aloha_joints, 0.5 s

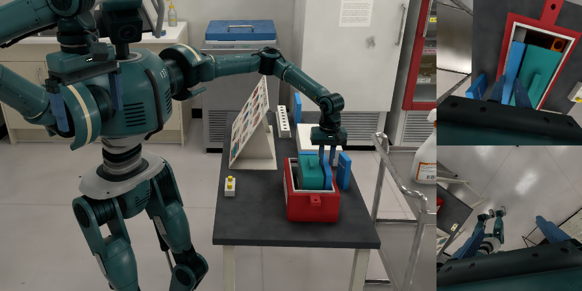R joints -6 132 37 92 -44 109 -153, 345 -335 571, 0 0 -100, 0 -100 0, 110. L joints 87 67 -102 84 -90 75 -38, 472 444 158, 1 1 -100, -82 -57 -1, 22. Torso joints 458. Base. Camera 997 -753 880, -57 68 -46, 78 63 -2
[1.521, 1.176, -1.777, 1.470, -1.573, 1.312, -0.661, 0.20, -0.111, 2.311, 0.641, 1.608, -0.763, 1.902, -2.668, 1.00, 0.458, 0.000, 0.000, 0.000]

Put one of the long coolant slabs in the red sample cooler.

[1.520, 1.175, -1.777, 1.469, -1.573, 1.312, -0.661, 0.30, -0.111, 2.312, 0.641, 1.608, -0.763, 1.902, -2.668, 1.00, 0.458, 0.000, 0.000, 0.000]
